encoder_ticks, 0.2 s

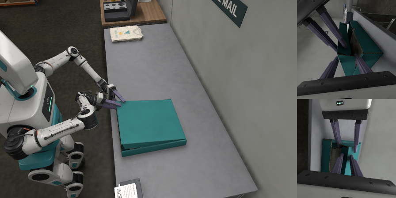R joints 90 -15 -113 94 35 -91 29, 494 125 134, 84 1 -54, 54 1 84, 26. L joints 78 58 -125 91 -129 -43 120, 530 158 110, 52 -85 -10, -19 0 -98, 66. Torso joints 376. Base. Camera 517 -763 1181, 14 65 -75, 98 -20 1
3071,1883,760,3113,2447,1008,2377,26,2931,2706,625,3081,577,1560,3412,66,376,0,0,2048

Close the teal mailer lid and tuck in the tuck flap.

3074,1884,761,3113,2448,1008,2374,25,2931,2706,625,3081,578,1562,3412,67,375,0,0,2048
